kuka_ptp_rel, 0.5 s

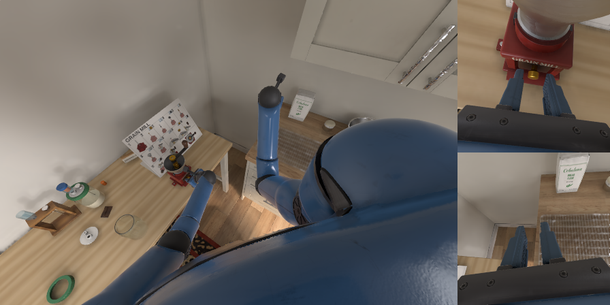R joints 26 24 121 -19 -96 -167, 560 -539 413, 49 -59 -64, -76 -65 0, 23. L joints -43 26 50 -46 -67 -92, 586 -63 53, 61 33 -72, 48 -88 1, 32. Torso joints 814. Base. Camera 111 -63 893, 51 -28 -82, -49 -87 -1

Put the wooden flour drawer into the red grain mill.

R: PTP_REL {A1 -0.09, A2 0.04, A3 -0.12, A4 -0.08, A5 0.04, A6 0.05}
L: PTP_REL {A1 -3.00, A2 -7.99, A3 24.50, A4 3.11, A5 -13.79, A6 -9.98}
L: GRIP(70.3)
